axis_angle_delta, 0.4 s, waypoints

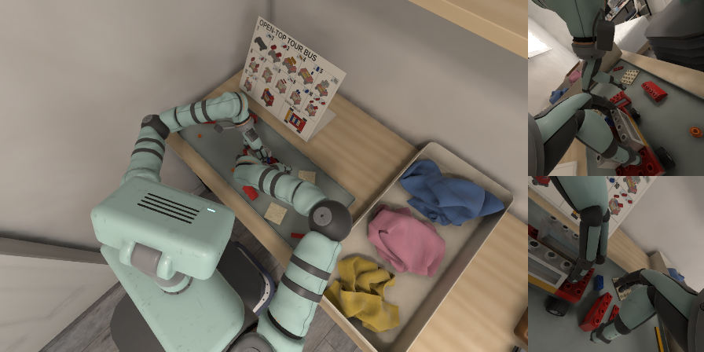R 472 99 68, 0 0 -100, 95 -30 0, 73, tips 12 -4 104, 20 82 105, 6 82 105. L 474 213 91, -6 1 -100, -2 100 1, 69, tips 13 3 104, 20 -81 105, 5 -76 105. Base. Camera 227 -146 897, 24 31 -92, 72 -69 -4

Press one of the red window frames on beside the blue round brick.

right position: 0.0 0.0 0.0; rotation: 0.40 -0.23 0.89 0.2; thumb: 0.0 0.0 0.0; index: 0.0 0.0 0.0; middle: 0.0 0.0 0.0
left position: 0.5 0.6 2.6; rotation: -0.08 0.06 1.00 0.9; gripper: 7.4; thumb: 0.0 0.1 0.0; index: 0.0 -0.1 0.0; middle: 0.1 -0.8 0.0
base: 0.0 0.0 0.0
